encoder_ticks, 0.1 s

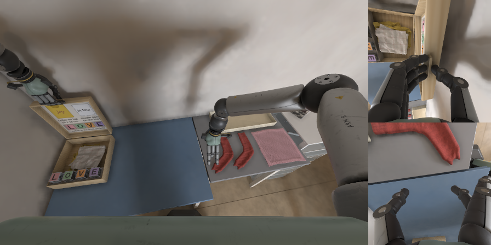R joints 88 25 -124 93 -53 0 -29, 498 -136 949, -3 6 -100, -99 -11 3, 90, tips 0 -54 145, 23 99 132, 0 53 146, -23 103 129. L joints 103 54 -109 44 -76 12 -91, 631 619 1190, 22 4 -97, 96 14 22, 6, tips 0 12 144, 23 -12 146, 0 -12 146, -23 -12 146. Torso joints 934. Base. Head 0 52. Camera 132 3 1653, 61 0 -79, 0 -100 0
3054,2335,636,3107,1447,2045,1717,90,0,-54,145,23,99,132,0,53,146,-23,103,129,3222,2668,805,2546,1180,2180,1013,6,0,12,144,23,-12,146,0,-12,146,-23,-12,146,934,0,0,2048,2048,2640

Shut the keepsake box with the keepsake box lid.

3053,2335,636,3105,1448,2046,1716,90,0,-54,145,23,103,128,0,53,146,-23,103,129,3225,2691,813,2584,1183,2165,1026,5,0,11,144,23,-12,146,0,-11,146,-23,-11,146,933,0,0,2048,2048,2641
